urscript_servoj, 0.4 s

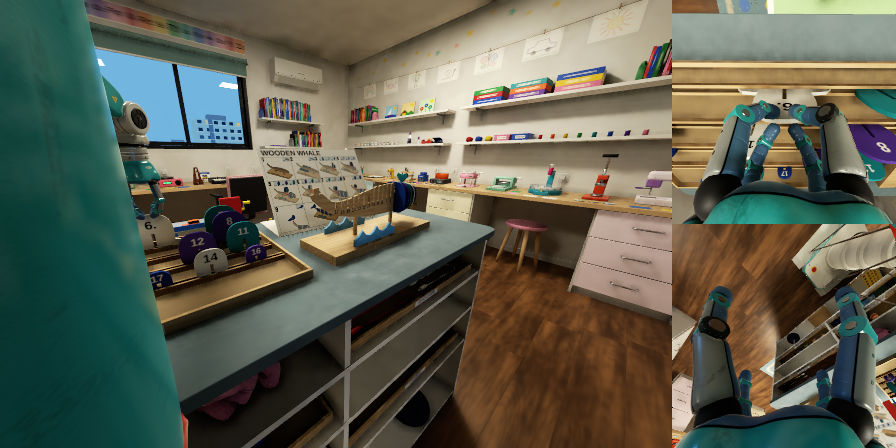R joints 123 68 -89 110 -54 90 156, 371 -196 1179, 0 0 -100, 0 100 0, 126, tips 0 -73 123, 72 0 123, 0 72 123, -72 0 123. L joints 56 127 -109 78 -45 57 -11, 101 781 949, 0 0 -100, 71 71 0, 19, tips 0 16 122, 15 0 122, 0 -16 122, -16 0 122. Torso joints 450. Base. Head 52 17. Camera 134 73 1088, 59 75 -30, 78 -62 0
servoj([2.1438, 1.1785, -1.5492, 1.9278, -0.9422, 1.5794, 2.7211]) # right
rq_move(0) # right
set_thumb([0.000, -0.073, 0.123]) # right
set_index([0.072, 0.000, 0.123]) # right
set_middle([0.000, 0.072, 0.123]) # right
set_ring([-0.072, 0.000, 0.123]) # right
servoj([0.9810, 2.2092, -1.9044, 1.3546, -0.7935, 1.0004, -0.1852]) # left
rq_move(217) # left
set_thumb([0.000, 0.016, 0.122]) # left
set_index([0.015, 0.000, 0.122]) # left
set_middle([0.000, -0.016, 0.122]) # left
set_ring([-0.016, 0.000, 0.122]) # left
set_torso([0.450])
set_base([0.000, 0.000, 0.0000])
set_head([0.9014, 0.3018])

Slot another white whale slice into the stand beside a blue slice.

servoj([0.9811, 2.2031, -1.9110, 1.3500, -0.7885, 0.9949, -0.1892]) # left
rq_move(225) # left
set_thumb([0.000, 0.013, 0.123]) # left
set_index([0.013, 0.000, 0.124]) # left
set_middle([0.000, -0.013, 0.123]) # left
set_ring([-0.015, 0.000, 0.123]) # left
set_base([0.000, 0.000, -0.0001])
